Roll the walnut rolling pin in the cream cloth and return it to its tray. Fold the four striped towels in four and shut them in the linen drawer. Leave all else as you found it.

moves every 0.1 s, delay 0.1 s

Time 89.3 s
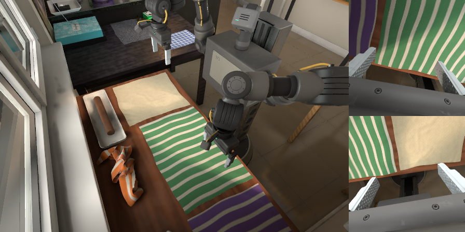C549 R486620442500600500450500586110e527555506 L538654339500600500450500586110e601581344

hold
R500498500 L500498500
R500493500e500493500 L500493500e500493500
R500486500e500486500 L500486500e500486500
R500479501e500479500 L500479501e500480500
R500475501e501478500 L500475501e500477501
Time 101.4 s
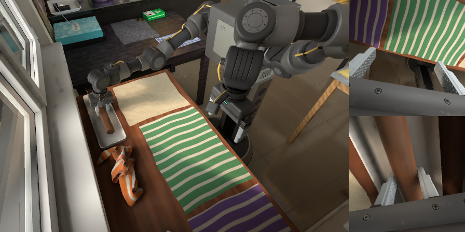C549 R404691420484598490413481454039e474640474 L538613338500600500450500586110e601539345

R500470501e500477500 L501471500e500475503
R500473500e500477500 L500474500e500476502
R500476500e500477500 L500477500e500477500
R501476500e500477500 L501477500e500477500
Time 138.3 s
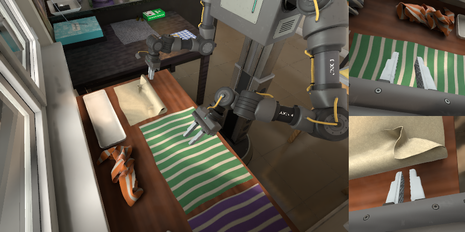C549 R464683485482598491456500590012e544646517 L513656354437571468454500589031e617614341

R496504497500500498500
R490502497
R486501497
R484502497 L500500500
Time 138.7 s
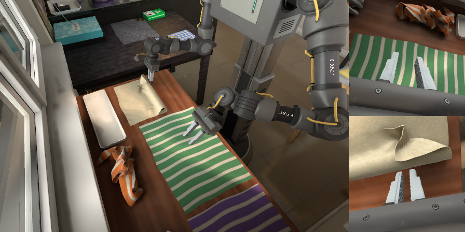C549 R463685484485599492456501590012e541646516 L513656354437571468454500589031e617614341

R484502497
R484502499
R483502500
R483502501
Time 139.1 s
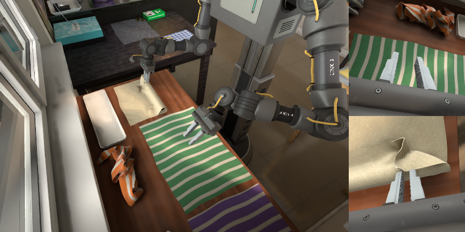C549 R456686483485599492456501590012e535645515 L513656354437571468454500589031e617614341

R481501502
R481502503
R481503502
R482504503
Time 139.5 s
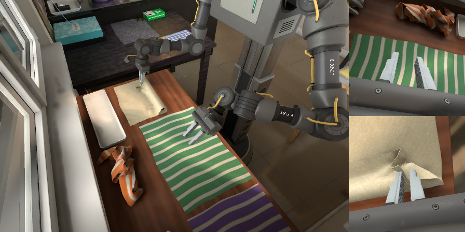C549 R449687483485599492456501590012e529644513 L513656354437571468454500589031e617614341

R481505504
R482507505
R482508505
R483507504
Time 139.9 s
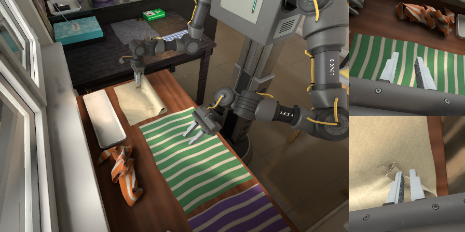C549 R442689485485599492456501590012e523643513 L513656354437571468454500589031e617614341

R483504504
R485501502
R485499501
R486498500
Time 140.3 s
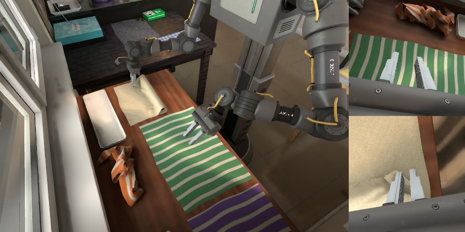C549 R435691486485599492456501590012e517641513 L513656354437571468454500589031e617614341

R486496500
R489495499
R493494499500500501507
R499492497500500502500
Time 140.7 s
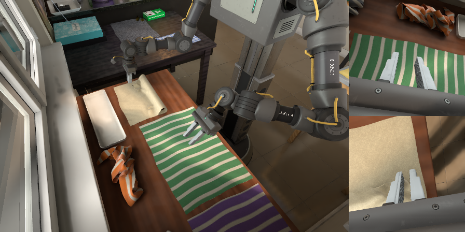C549 R430690486485599492456501590012e511639513 L513656354437571468454500589031e617614341

R503488495499500504514
R509484492497500505500
R512481489497500506507
R515480486497500506500
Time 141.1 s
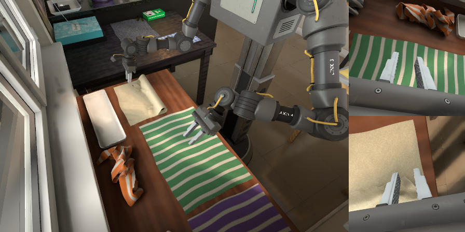C549 R430686484481598490456500590026e514640512 L513656354437571468454500589031e617614341

R515481484497500507507
R516485484497500506500
R516490485497500505512
R517495485
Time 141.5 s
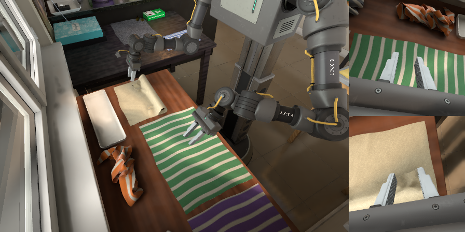C549 R435679479473595487456500590040e522642512 L513656354437571468454500589031e617614341

R517499485499500501511
R518501484
R521503483500500500512
R523503483
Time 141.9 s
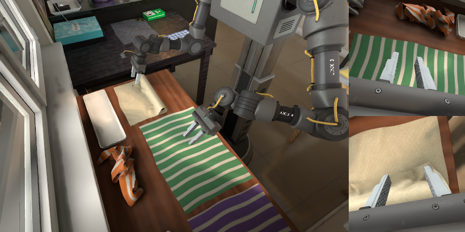C549 R443677472469594485456500590063e527644514 L513656354437571468454500589031e617614341

R523503483500500500511
R522503484
R521502484500500499512
R518503487
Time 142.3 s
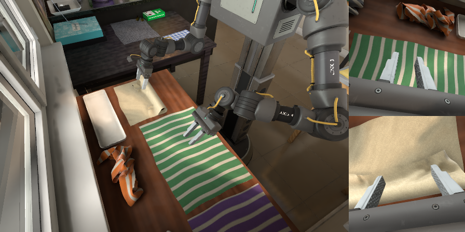C549 R452678465469594485456500590086e529645519 L513656354437571468454500589031e617614341

R516503488500500500512
R511502491
R507501494
R504500497
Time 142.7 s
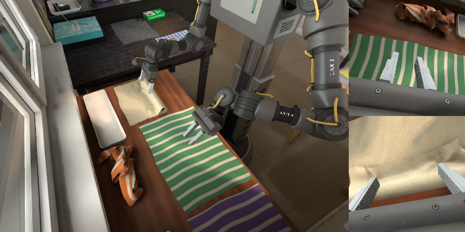C549 R459679460469594486456499590110e529645522 L513656354437571468454500589031e617614341

hold
hold
hold
R502504502
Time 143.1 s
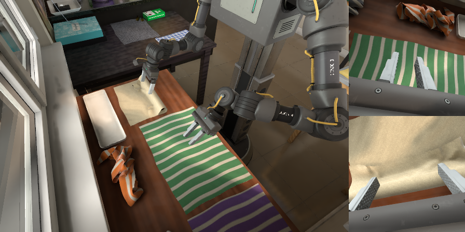C549 R460679460469594485456500590110e529645522 L513656354437571468454500589031e617614341

R503508503
R504510504500499500500
R505509503
R505510503
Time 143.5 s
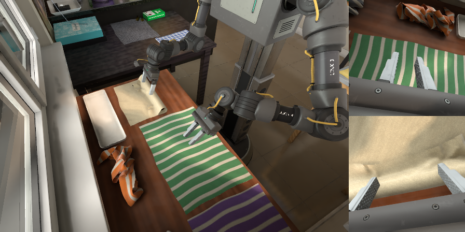C549 R461682461469594485456500590110e530645523 L513656354437571468454500589031e617614341

R505510503
R503507502
R502504501
R501503501
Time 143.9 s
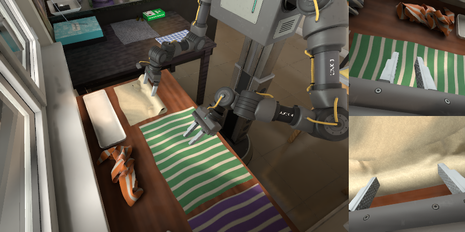C549 R463685462469594485455500589110e532645526 L513656354437571468454500589031e617614341

R501503501
R501503501
R501503500
hold
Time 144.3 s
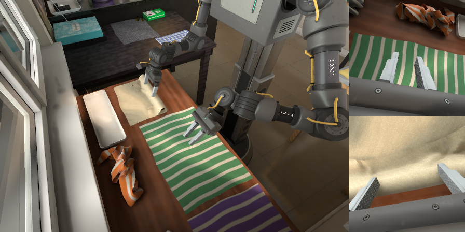C549 R463686462469594485455500590110e532645527 L513656354437571468454500589031e617614341

R501500500
R503500502
R506500503
R508500504
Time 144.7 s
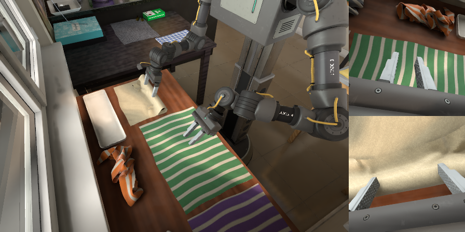C549 R463687462469594485455500590110e532645527 L513656354437571468454500589031e617614341

R508500504
R508500504
R507501504
R507501504
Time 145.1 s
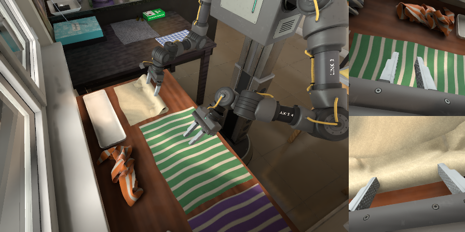C549 R466687463469594485456500590110e534645530 L513656354437571468454500589031e617614341

R508501504
R508501504
R507502504
R508502504
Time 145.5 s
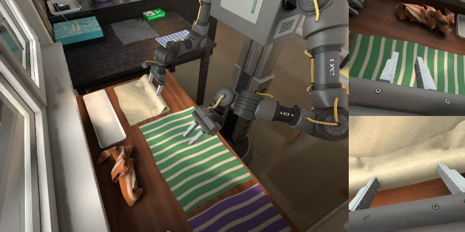C549 R470687465469594485456500590110e536645533 L513656354437571468454500589031e617614341

R508502504
R508501504
R507501504
R508502504
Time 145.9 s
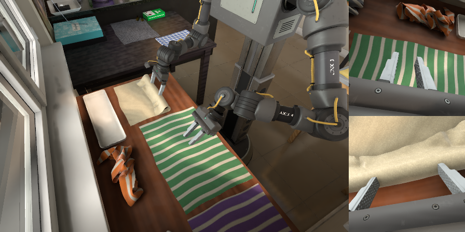C549 R473688466469594485455500590110e537645536 L513656354437571468454500589031e617614341

R508502504
R508501504
R507501504
R505501503
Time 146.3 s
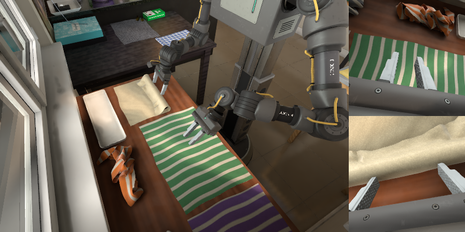C549 R476688468469594485456500590110e538645539 L513656354437571468454500589031e617614341

hold
hold
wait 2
R499501499
R497502498499500499500
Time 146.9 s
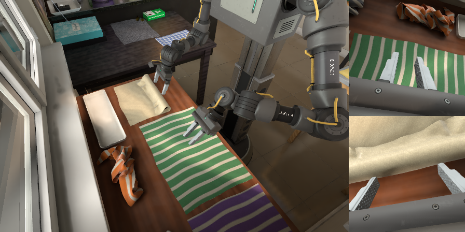C549 R477689469469594485455500590110e539645540 L513656354437571468454500589031e617614341

R496502498
R496502498
R494500497
R492499496
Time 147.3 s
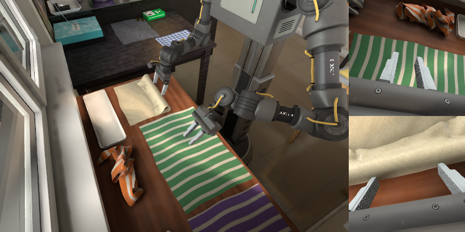C549 R476689468470594484455501590110e540645537 L513656354437571468454500589031e617614341

R490499496
R490499495
R490499495
R491499495
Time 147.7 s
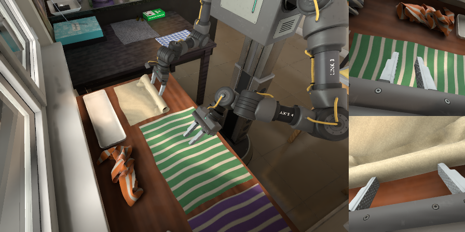C549 R472689467470594484456501590110e538645534 L513656354437571468454500589031e617614341

R491499495
R490499495
R490499495
R490499495
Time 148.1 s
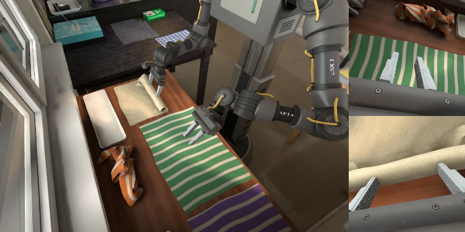C549 R469688465470594484456501590110e536646531 L513656354437571468454500589031e617614341

R491500495
R491500495
R491500496
R490501495
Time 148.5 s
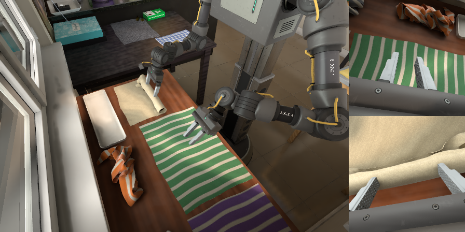C549 R465687463470594484455501590110e534645527 L513656354437571468454500589031e617614341

R490502495
R490503495
R490504496
R490505496
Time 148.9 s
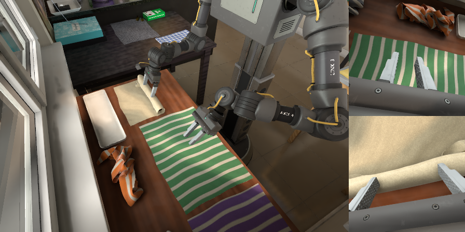C549 R461686461470594484456501590110e532645524 L513656354437571468454500589031e617614341

R491506496
R492506497
R495506498
hold
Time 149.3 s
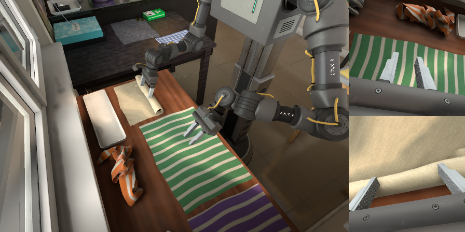C549 R458687459470594485455500590110e529645522 L513656354437571468454500589031e617614341

hold
hold
hold
hold
hold
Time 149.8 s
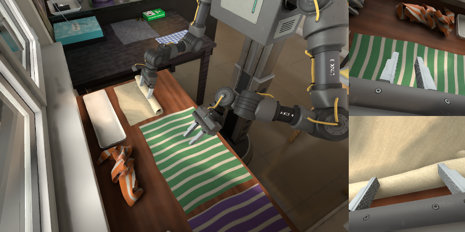C549 R457687459469594484455500589110e528644522 L513656354437571468454500589031e617614341

hold
R501500501
R501495501
R502492502
R505492503
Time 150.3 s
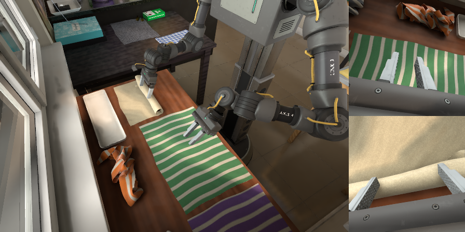C549 R457686459470594484455501589110e528645521 L513656354437571468454500589031e617614341

R510494505
R514497507
R516501508
R517505508
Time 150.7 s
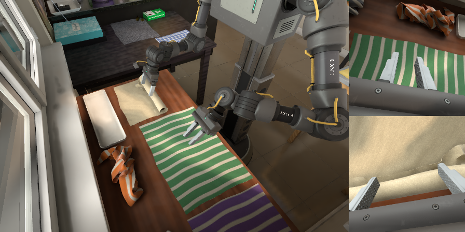C549 R460684461470594484456501590110e532645523 L513656354437571468454500589031e617614341

R515508507
R512511506
R507511504
R501509501
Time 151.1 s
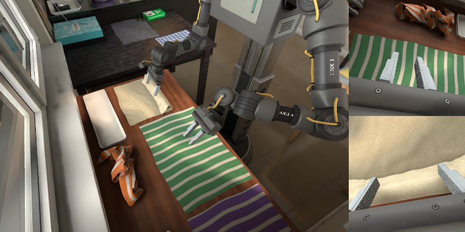C549 R466687464470594484455501590110e535646528 L513656354437571468454500589031e617614341

R498505499
R497503498
R495501497
R492500496
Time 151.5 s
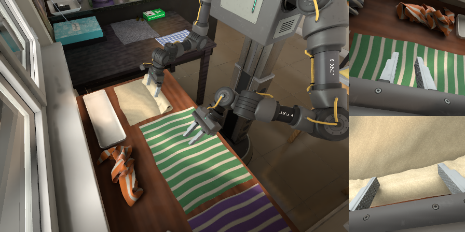C549 R466689464470594484455501590110e535646529 L513656354437571468454500589031e617614341

R490498495
R490498495
R490498496
R491498496
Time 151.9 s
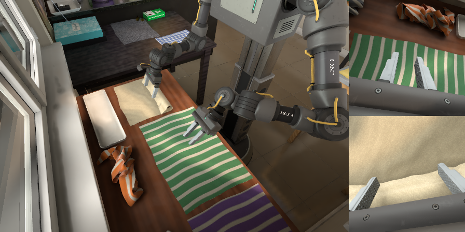C549 R463689462470594484456501590110e533645526 L513656354437571468454500589031e617614341

R490497495
R490498495
R490498495
R490498495
